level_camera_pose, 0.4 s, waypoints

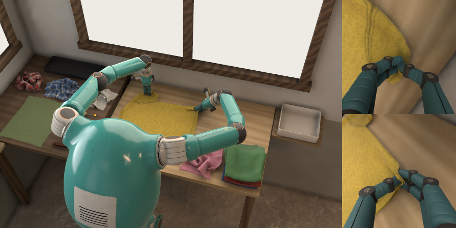R 107 1618 1455, -54 78 31, 76 31 57, 0, tips 0 -4 141, 12 7 145, -12 5 145. L -165 1622 1593, 1 100 1, -1 -1 100, 0, tips 0 4 142, 12 0 142, -12 -8 145. Base. Camera 2407, -2 75 66, 100 2 0
R527905614446578531576531557000t500500500i500500500m500500500 L459906648501600501499499600000t500500500i500500500m500500500 B500500500

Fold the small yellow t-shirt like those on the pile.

R526901613445577533571521568000t500514492i500485493m500488494 L457897647503600507504493600000t500485491i500508496m500516493
